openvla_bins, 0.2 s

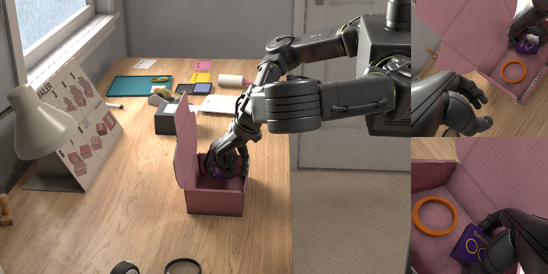R 47 97 1645, 5 90 43, -100 7 -5, 49, tips 12 9 104, 20 70 105, 5 70 106, -8 36 47, -18 35 43. L 75 83 1421, 21 92 34, 90 -4 -44, 18, tips 13 -24 104, 20 -54 105, 5 -55 105, -8 -34 55, -18 -33 50. Base. Camera 1590, -2 -90 -43

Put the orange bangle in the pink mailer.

128 138 132 128 128 129 107 128 128 128 128 128 128 128 128 128 128 128 128 128 128 128 128 128 128 128 128 128 59 128 128 128 128 128 128 128 128 128 128 128 128 128 128 128 128 128 128
